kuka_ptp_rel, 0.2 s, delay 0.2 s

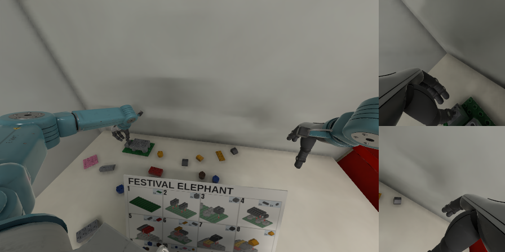R joints 99 47 -86 115 -121 81 -110, 525 -180 259, 0 0 -100, 100 0 0, 96, tips 15 -12 123, 21 106 124, 4 106 125. L joints 75 65 -90 78 52 -85 122, 461 573 62, 1 -1 -100, 18 -98 1, 18, tips 13 -31 124, 24 -64 125, 6 -64 125. Torso joints 301. Base. Camera 146 31 586, 70 30 -65, 40 -92 0

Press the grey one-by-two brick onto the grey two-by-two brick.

R: PTP_REL {A1 -0.01, A2 0.27, A3 0.03, A4 0.23, A5 0.01, A6 -0.07, A7 0.00}
L: PTP_REL {A1 1.01, A2 0.79, A3 -0.05, A4 1.48, A5 0.14, A6 -1.14, A7 -0.02}
L: GRIP(21.2)
